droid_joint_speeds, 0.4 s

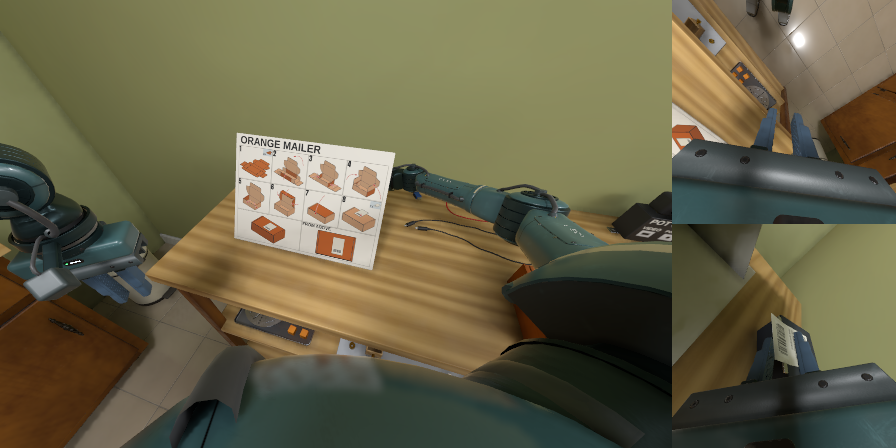R joints 59 48 -73 54 -19 35 -159, 681 -311 94, 72 63 -29, 48 -15 86, 28. L joints 112 51 -110 117 -79 83 -117, 401 205 177, 0 1 -100, 0 100 1, 22. Torso joints 476. Base. Head -22 44. Camera 105 -31 507, 67 -27 -70, -38 -93 0

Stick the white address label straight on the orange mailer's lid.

[0.00, 0.00, 0.00, 0.00, 0.00, 0.00, 0.00, 1.00, 0.00, 0.00, 0.00, 0.00, 0.00, 0.00, 0.00, 0.80, 0.000, 0.000, 0.000, 0.000, 0.00, 0.00]
